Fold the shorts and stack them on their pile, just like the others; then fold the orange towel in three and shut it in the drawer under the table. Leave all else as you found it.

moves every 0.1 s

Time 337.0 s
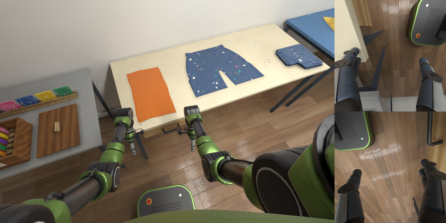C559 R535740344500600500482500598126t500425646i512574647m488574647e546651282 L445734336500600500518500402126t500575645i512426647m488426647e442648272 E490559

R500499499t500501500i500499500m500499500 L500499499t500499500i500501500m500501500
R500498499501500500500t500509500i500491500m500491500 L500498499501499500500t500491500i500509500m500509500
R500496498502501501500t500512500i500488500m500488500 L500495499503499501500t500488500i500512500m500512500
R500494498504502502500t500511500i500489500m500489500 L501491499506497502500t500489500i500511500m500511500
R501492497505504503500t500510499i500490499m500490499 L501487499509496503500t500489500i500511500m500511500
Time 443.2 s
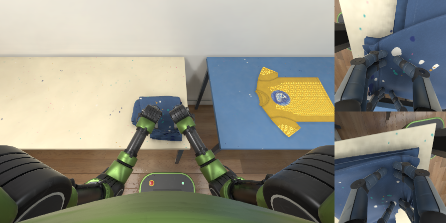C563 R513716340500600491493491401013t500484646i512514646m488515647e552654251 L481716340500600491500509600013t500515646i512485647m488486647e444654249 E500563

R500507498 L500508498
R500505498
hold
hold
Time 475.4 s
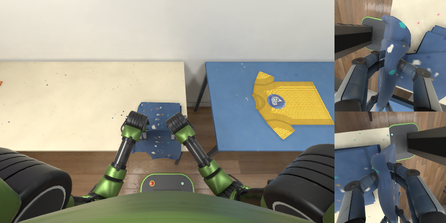C563 R509709318499597475497475403005t500477643i512498645m488499645e557654243 L466709321503597476489524596008t500512642i512488646m488487646e439653234 E500563

R501501522 L500501522
R501501522500500500500 L500501522
R500501522 L500501522
R500501522500500500500 L500501522
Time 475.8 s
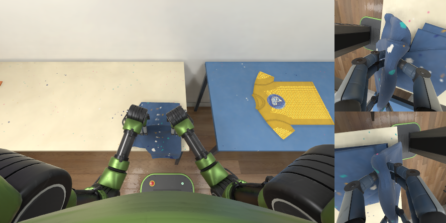C563 R509710326499597475497475403005t500477643i512498645m488499645e554654248 L466710329503597475490525596008t500512642i512488646m488487646e442654242 E500563

R500501522 L500501522
R500501523500500500500 L500501522500500500500
R501502523 L500502522
R501502523500500500500 L501502523
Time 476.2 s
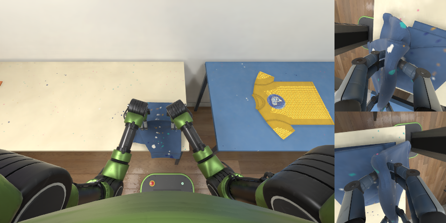C563 R509710334499597474497474403005t500477643i512498645m488499645e550654254 L466711336503597475490525596008t500512642i512488646m488487646e444654249 E500563

R500503522 L501502523
R500503522 L501502523500500500500
R500503523 L500503522
R500504523 L500505522
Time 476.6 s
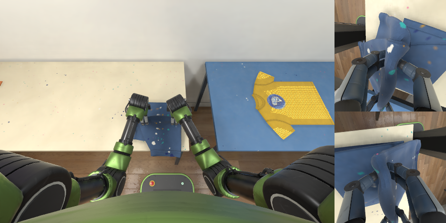C563 R509712341499597474497474403005t500477643i512498645m488499645e547653261 L466712343503597474490526596008t500512642i512488646m488487646e446654257 E500563

R500505523 L500505522
R501506523 L500506523
R501507522 L500507523
R500507523 L500507523
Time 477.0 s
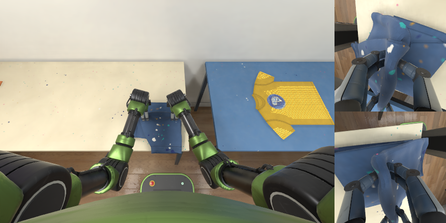C563 R509714350499597474497474403005t500477643i512498645m488499645e545652267 L466715352503597474490526596008t500512642i512488646m488487646e448653264 E500563

R500508522 L500507523
R500508522 L500508522
R501508522 L500509522
R501509522 L501509522
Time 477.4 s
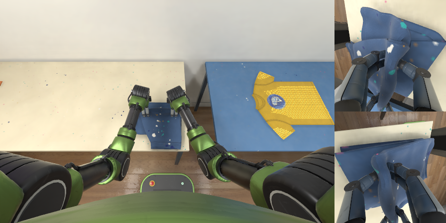C563 R509717357499597474497474403005t500477643i512498645m488499645e542649274 L466718359503597474490526596008t500512642i512488646m488487646e449651272 E500563

R500509521 L500509521
R500509521 L500509520
R500510520 L500510520
R501511520 L500511520
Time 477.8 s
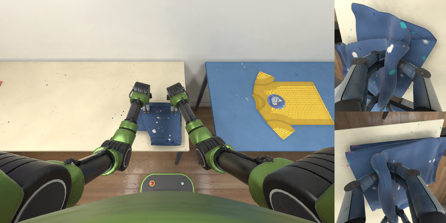C563 R509721365499597474497474403005t500477643i512498645m488499645e540646282 L466722367503597474490526596008t500512642i512488646m488487646e450648280 E500563

R500512520 L500512520
R500512520 L500512520
R500511517 L500511518
R501510515 L500509515
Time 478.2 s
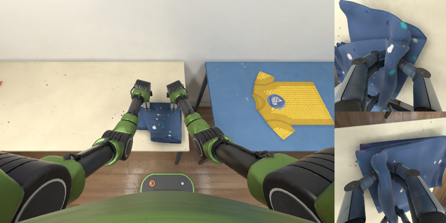C563 R509725371499597474497474403005t500477643i512498645m488499645e538642290 L466726374503597474490526596008t500512642i512488646m488487646e451644288 E500563

R501507511 L501507511
R501505508 L501505507
hold
L500501501
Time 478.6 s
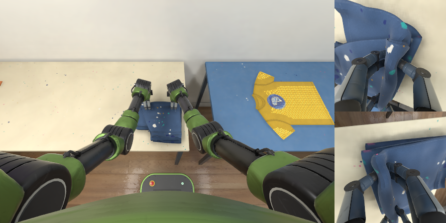C563 R509727374499597474497474403005t500477643i512498645m488499645e537639295 L466728377503597474490526596008t500512642i512488646m488487646e452642293 E500563

hold
L500500500
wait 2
R500501502502500500500t500523491i500484490m500483490 L500500502502500500500t500481490i500519491m500519491
R500501505504500500500t500510497i500504498m500503498 L500500504504500500500t500497498i500503497m500503497
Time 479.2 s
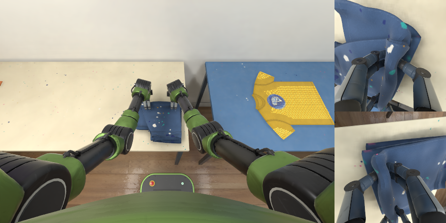C563 R509727375499597475497475403005t500477643i512499645m488500645e537639295 L466728377503597475490525596008t500512642i512487646m488487646e452642293 E500563

R500500506505500500500t500494502i500522502m500526502 L500500504505499501500t500516503i500485501m500485501
R500499506506500500500t500487502i500528501m500532501 L500499504506499501500t500523504i500479501m500479501
R500498505506500500500t500484503i500530501m500533501 L500499503506500501500t500524503i500478501m500478501
R500498504506500500500i500523500m500520500 L499498502506500501500t500515501i500487500m500487500
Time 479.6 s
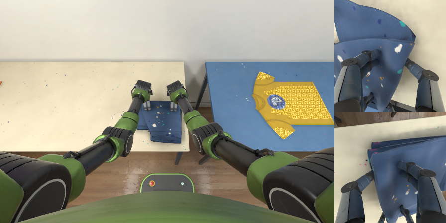C563 R509728377499598481497481402047t500465646i512527646m488532647e537640293 L466728379502598481489519598051t500535646i512468647m488467647e452643291 E500563

R500497504507500500500t500497500i500512500m500508500 L500498501506500500500t500504500i500495500m500496500
R501498504506500500500i500504500m500501500 L500497502506500500500t500499500
R501498504506500500500m500498500 L500498502506500501500t500496500i500503500m500502500
R501498505506500500500 L499498503506500501500t500493498i500506499m500505499
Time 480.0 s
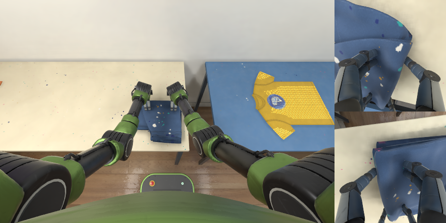C563 R509727379499599488497488401054t500464645i512535646m488535647e537642291 L466728380501599488489512599053t500536646i512466647m488465647e452644288 E500563

R500498505506500499500m500499500 L500498503506500501500t500490498i500509499m500508499
R500498505506500499500 L500498503506500500500t500493499i500506499m500506499
R500497504506500499500 L500497502506500501500t500497500i500504500m500504500
R500497504506500500500 L499497502506500501500t500499500i500503500m500503500
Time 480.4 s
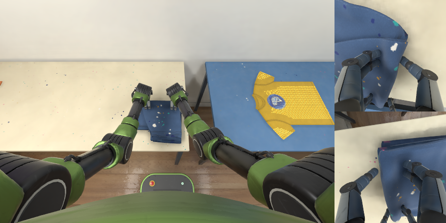C563 R509727381500600495497495400054t500464645i512535646m488535647e538642289 L465727381500600495489505599039t500528644i512473646m488472646e451646285 E500563

R500497504505500500500 L500497502i500502500
R500498503 L500498502503500500500m500501500
R500496503 L500496501
R501493502 L500494501t500501501
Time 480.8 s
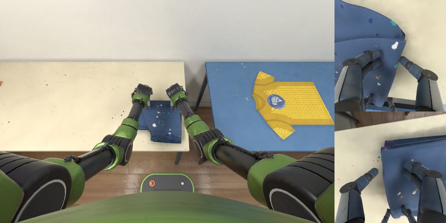C563 R509726383500600499497499400054t500464645i512535646m488535647e538643289 L465726383500600498489502599038t500528644i512474646m488473646e451646284 E500563

R501488501 L500490500
R501485500 L500488500i500500501
R500482500 L500484500t500507501i500492501m500493501
R500481501 L500482501
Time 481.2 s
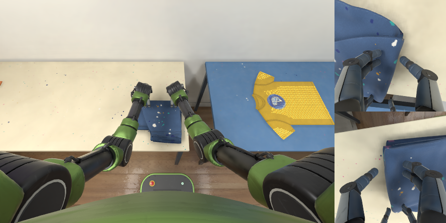C563 R509722383500600499497499400054t500464645i512535646m488535647e538643288 L465723383500600498489502599041t500530645i512473647m488472646e451647283 E500563

R502482502 L500482502i500493500
R504484503500501500500 L501484503t500502500
R507486504 L503485504500501500500
R510486504 L506486505
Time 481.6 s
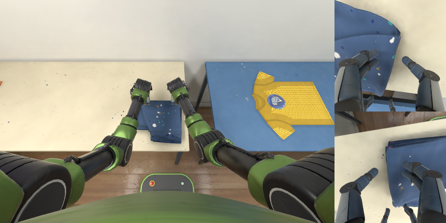C563 R510716385500600499496499400054t500464645i512535646m488535647e539644288 L466717384500600498490502599052t500535646i512466647m488466647e451647283 E500563

R514487504500501500500 L508486505
R516488504501501500500 L510487506501502500500
R519490504501502500500 L511488506
R521492504 L513490507501502500500
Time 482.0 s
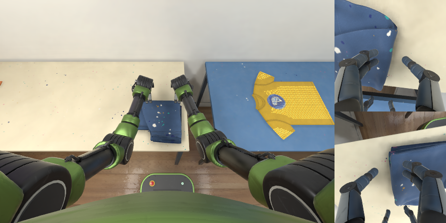C563 R515712386500600499495499400054t500464645i512535646m488535647e541644287 L468713386500600499491501600052t500535646i512466647m488466647e452646285 E500563

R521494504 L512491507
R519496504501501500500 L511493506
R516497504 L509495505500501500500
R512498502 L507497503
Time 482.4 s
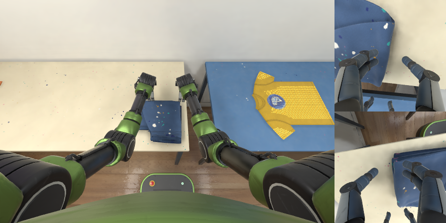C563 R522711388499600500493500400054t500464645i512535646m488535647e543645287 L472711389500600499493501600052t500535646i512466647m488466647e453644288 E500563

R508498501 L505498502
hold
hold
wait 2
B500502500
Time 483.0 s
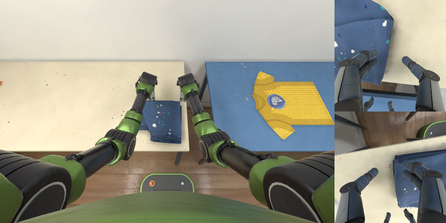C563 R523711389500600500493500400054t500464645i512535646m488535647e544645287 L473711390500600499493501600052t500535646i512466647m488466647e454644289 E500563

B500505500
B501508500
B501511500
B501515500
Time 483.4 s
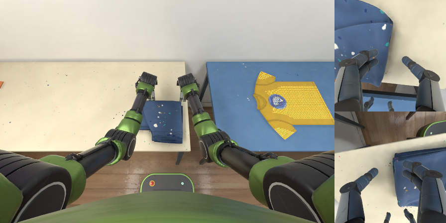C563 R523711389499600500493500400054t500464645i512535646m488535647e542645287 L473711390500600499493501600052t500535646i512466647m488466647e453644289 E500563

B501519500
B501522500
B501525501
B502528501
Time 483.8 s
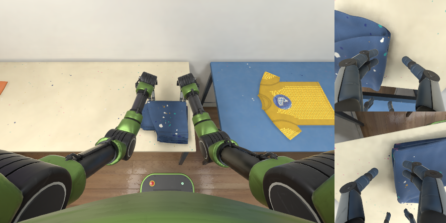C563 R523711388499600500493500400054t500464645i512535646m488535647e543645287 L473711390500600499493501600052t500535646i512466647m488466647e454644289 E500563

B502531500
B502534500
B502538500
B502541500
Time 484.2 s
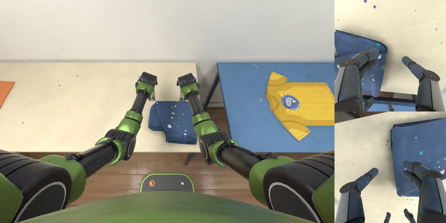C563 R523711388499600500493500400054t500464645i512535646m488535647e543645287 L473711390500600499493501600052t500535646i512466647m488466647e453644289 E500563

B502543500
B503546501
B503549501
B503551501
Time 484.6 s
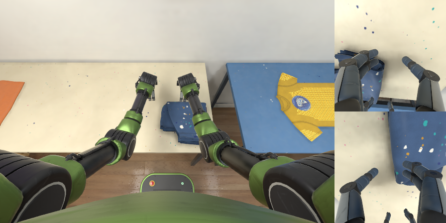C563 R523711389499600500493500400054t500464645i512535646m488535647e543645287 L473711390500600499493501600052t500535646i512466647m488466647e454644289 E500563

B503553500
B504556500
B503559501
B503561501
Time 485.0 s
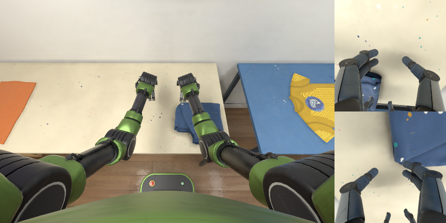C563 R523711389499600500493500400054t500464645i512535646m488535647e543645287 L473711390500600499493501600052t500535646i512466647m488466647e453644289 E500563

B503563501
B504564500
B504566501
B504568501
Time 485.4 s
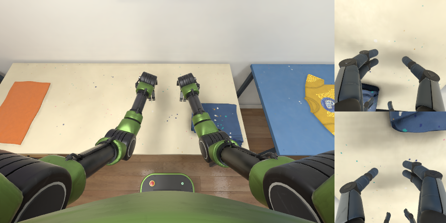C563 R523711389500600500493500400054t500464645i512535646m488535647e544645287 L473711390500600499493501600052t500535646i512466647m488466647e454644289 E500563

B504569501
B504570500
B504571500
B504573501
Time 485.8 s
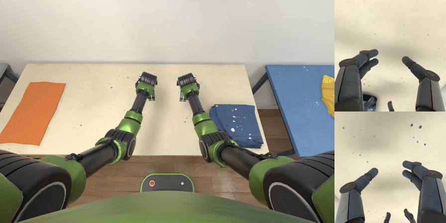C563 R523711388500600500493500400054t500464645i512535646m488535647e543645287 L473711390500600499493501600052t500535646i512466647m488466647e454644288 E500563

B505574501
B505574501
B504574501
B504575501
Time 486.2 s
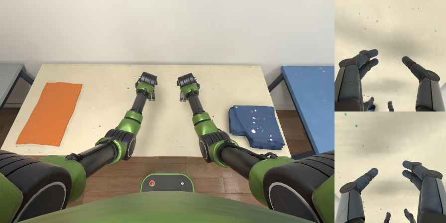C563 R523711388500600500493500400054t500464645i512535646m488535647e544645287 L473711389500600499493501600052t500535646i512466647m488466647e454644288 E500563

B504576500
B505575500
B504575501
B504575501
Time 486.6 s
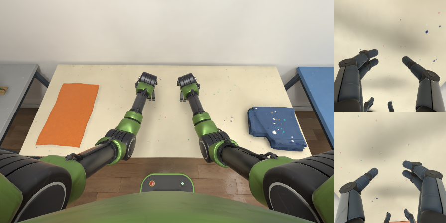C563 R523711389500600500493500400054t500464645i512535646m488535647e544645287 L473711390500600499493501600052t500535646i512466647m488466647e454644289 E500563

L500499499 B504575501
B505574501
B504573501
B504572500
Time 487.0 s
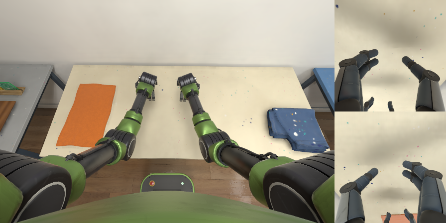C563 R523711389500600500493500400054t500464645i512535646m488535647e540645287 L473711390500600499493501600052t500535646i512466647m488466647e450644289 E500563

B504571500
B504570501
B504569501
B504568501
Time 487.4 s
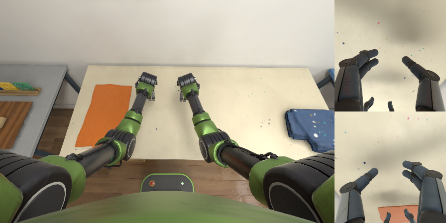C563 R523711389500600500493500400054t500464645i512535646m488535647e544645287 L473711389500600499493501600052t500535646i512466647m488466647e454644288 E500563

B504566501
B504564501
B504562500
B504560500
